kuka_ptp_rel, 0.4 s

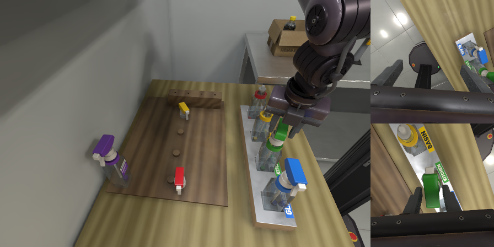R joints 101 74 -118 124 -82 -2 125, 315 -323 207, -17 -4 -98, -24 97 0, 38. L joints 146 -8 -135 98 -28 48 -159, 441 -51 385, 0 0 -100, 0 -100 0, 110. Torso joints 921. Base. Camera 723 -284 562, -52 -49 -70, -67 74 -2

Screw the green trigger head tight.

R: PTP_REL {A1 12.26, A2 -2.58, A3 -8.48, A4 5.14, A5 -2.06, A6 0.29, A7 -23.78}
L: PTP_REL {A1 -0.10, A2 -0.04, A3 -0.03, A4 -0.01, A5 0.02, A6 -0.09, A7 0.00}
